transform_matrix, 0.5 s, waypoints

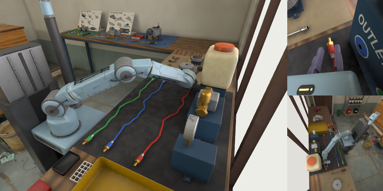R 642 549 886, 13 80 -58, 99 -16 -1, 30. Base. Camera 787 -388 1405, -40 73 -55, 88 47 -1
matrix: 0.097 0.987 0.125 0.642 0.574 -0.158 0.803 0.549 0.813 -0.006 -0.583 0.886; gripper: 0.030
base: 0.000 0.000 0.000

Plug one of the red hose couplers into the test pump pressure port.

matrix: 0.096 0.987 0.125 0.638 0.574 -0.158 0.803 0.554 0.813 -0.005 -0.582 0.869; gripper: 0.000
